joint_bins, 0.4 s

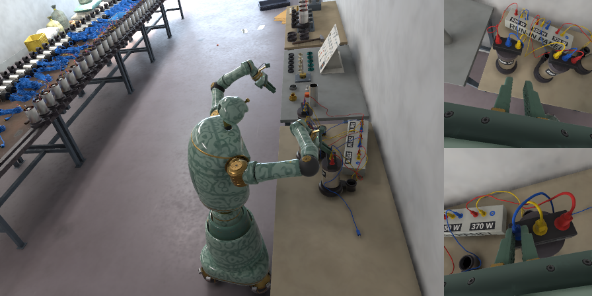R joints 113 29 -94 112 98 -123 145, 578 -144 246, 65 -27 -71, -39 -92 0, 12. L joints 132 83 -79 121 133 -103 55, 453 346 388, 60 -22 -77, -34 -94 1, 20. Torso joints 246. Base. Camera -56 -1429 1428, 6 79 -61, 97 -20 -17

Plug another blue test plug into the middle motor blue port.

130 128 127 129 130 126 130 0 128 128 128 128 128 128 128 46 128 128 128 128
